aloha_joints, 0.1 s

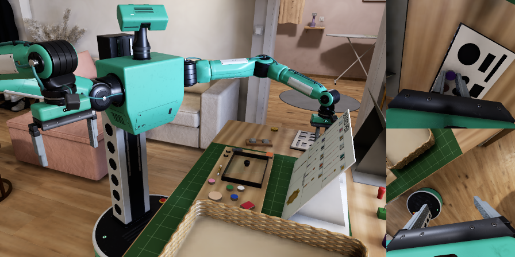R joints 1 112 13 102 115 -98 17, 444 -532 305, 0 0 -100, 0 -100 0, 110. L joints 97 57 -112 67 100 -77 -53, 663 546 24, -1 0 -100, -87 -49 1, 25. Torso joints 536. Base. Camera 1054 -788 624, -61 68 -40, 74 67 1
[1.691, 0.997, -1.957, 1.165, 1.753, -1.340, -0.926, 0.22, 0.021, 1.963, 0.226, 1.786, 2.012, -1.711, 0.288, 1.00, 0.536, 0.000, 0.000, 0.000]

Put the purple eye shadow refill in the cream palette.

[1.689, 0.997, -1.958, 1.164, 1.753, -1.338, -0.926, 0.36, 0.020, 1.965, 0.227, 1.786, 2.013, -1.711, 0.288, 1.00, 0.536, 0.000, 0.000, -0.001]
